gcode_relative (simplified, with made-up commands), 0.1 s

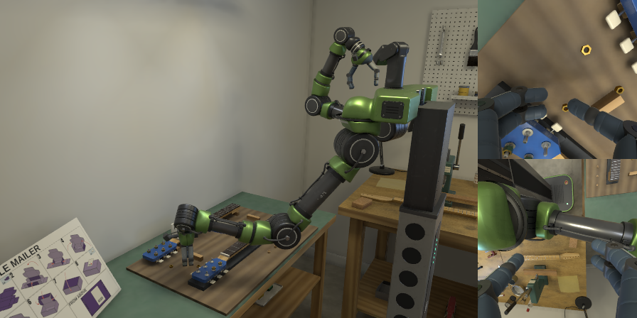R 223 -272 1547, -17 4 -98, 99 0 -17, 90, tips 0 -54 146, 12 53 147, -12 53 147. L 590 507 918, 5 -6 -100, 70 -71 8, 23, tips 0 21 130, 12 -20 131, -12 -20 131. Base. Camera -280 1441 1672, 54 -79 -27, -82 -57 1

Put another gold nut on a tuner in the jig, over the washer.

T1 G91 G1 X0.0 Y0.0 Z0.0 A0.0 B0.0 C0.0 S90.1
T2 G91 G1 X12.1 Y2.4 Z-7.3 A-0.1 B-0.1 C-0.5 S23.0
